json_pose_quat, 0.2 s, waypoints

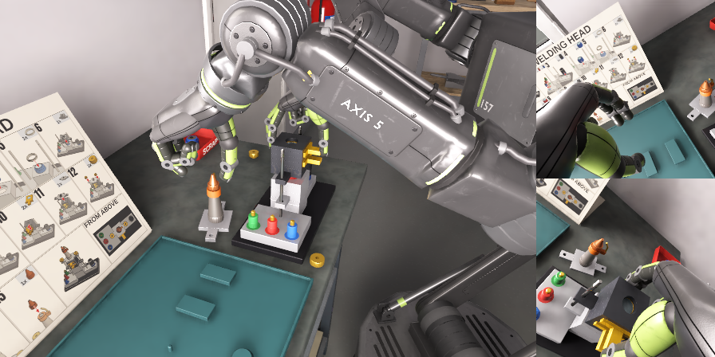R 474 -36 168, -1 0 -100, 87 -50 -1, 81, tips 14 -1 124, 23 94 126, 6 95 126, -10 43 56, -22 42 51. L 644 153 244, -9 -16 -98, -87 50 0, 44, tips 15 -17 124, 24 -76 125, 6 -76 126, -10 -41 66, -21 -39 59. Base. Camera 632 605 507, -13 -84 -53, -99 15 1
{"right": {"position": [0.474, -0.036, 0.168], "rotation": [0.004, -0.866, -0.500, 0.004], "gripper": 0.081, "thumb": [0.014, -0.001, 0.124], "index": [0.023, 0.094, 0.126], "middle": [0.006, 0.095, 0.126], "ring": [-0.010, 0.043, 0.056], "little": [-0.022, 0.042, 0.051]}, "left": {"position": [0.644, 0.153, 0.244], "rotation": [0.077, 0.499, -0.862, 0.046], "gripper": 0.044, "thumb": [0.015, -0.017, 0.124], "index": [0.024, -0.076, 0.125], "middle": [0.006, -0.076, 0.126], "ring": [-0.010, -0.041, 0.066], "little": [-0.021, -0.039, 0.059]}, "base": [0.000, 0.000, 0.000]}

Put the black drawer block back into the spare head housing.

{"right": {"position": [0.474, -0.036, 0.167], "rotation": [0.003, -0.865, -0.501, 0.006], "gripper": 0.066, "thumb": [0.021, 0.066, 0.105], "index": [0.021, 0.058, 0.123], "middle": [0.005, 0.061, 0.118], "ring": [-0.011, 0.043, 0.056], "little": [-0.021, 0.041, 0.052]}, "left": {"position": [0.644, 0.153, 0.245], "thumb": [0.015, -0.016, 0.125]}}
